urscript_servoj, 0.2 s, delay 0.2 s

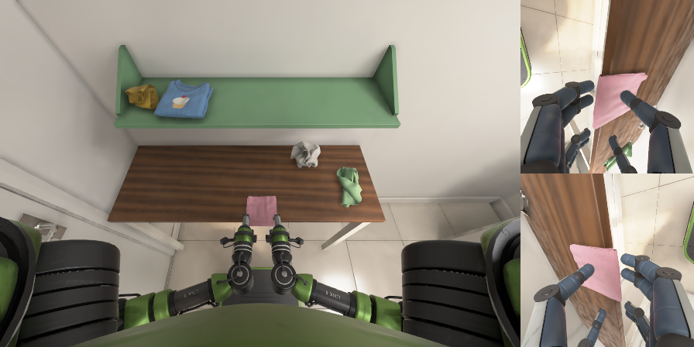R joints -71 -33 119 -79 -70 -85, 329 -58 838, 62 6 -78, -78 6 -62, 37, tips 0 -27 146, 12 27 147, -12 27 146. L joints -72 -32 118 -79 -71 -85, 329 48 838, 62 -6 -78, 78 6 62, 37, tips 0 27 146, 12 -26 146, -12 -27 147. Torso joints 623. Base. Camera 99 0 1614, 52 0 -85, 0 -100 0
servoj([-1.2331, -0.5823, 2.0788, -1.3872, -1.2223, -1.4801]) # right
rq_move(180) # right
set_thumb([0.000, -0.027, 0.146]) # right
set_index([0.012, 0.027, 0.147]) # right
set_middle([-0.012, 0.027, 0.146]) # right
servoj([-1.2511, -0.5569, 2.0653, -1.3811, -1.2380, -1.4883]) # left
rq_move(181) # left
set_thumb([0.000, 0.027, 0.146]) # left
set_index([0.012, -0.026, 0.146]) # left
set_middle([-0.012, -0.027, 0.147]) # left
set_torso([0.623])
set_base([0.000, 0.000, 0.0000])

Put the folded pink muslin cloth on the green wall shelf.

servoj([-1.4117, -0.5175, 1.7431, -1.7223, -1.4537, -1.1221]) # right
set_middle([-0.012, 0.027, 0.147]) # right
servoj([-1.4242, -0.4904, 1.7292, -1.7141, -1.4654, -1.1377]) # left
